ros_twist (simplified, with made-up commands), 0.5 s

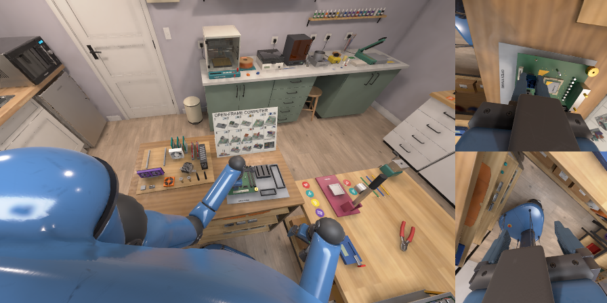R 300 -240 955, 0 0 -100, -26 -97 0, 94. L 465 112 912, 0 0 -100, 90 44 0, 21. Base. Head 20 52. Camera 101 26 1703, 58 21 -79, 34 -94 0

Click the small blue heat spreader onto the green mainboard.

right_twist: {linear: {x: 0.000, y: 0.000, z: 0.000}, angular: {x: 0.00, y: 0.00, z: 0.00}}
right_gripper: {position: 0.094}
left_twist: {linear: {x: 0.002, y: 0.002, z: -0.014}, angular: {x: 0.00, y: 0.00, z: 0.00}}
left_gripper: {position: 0.000}
cmd_vel: {linear: {x: 0.000, y: 0.000}, angular: {z: 0.000}}
head: {pan: 0.00, tilt: 0.00}
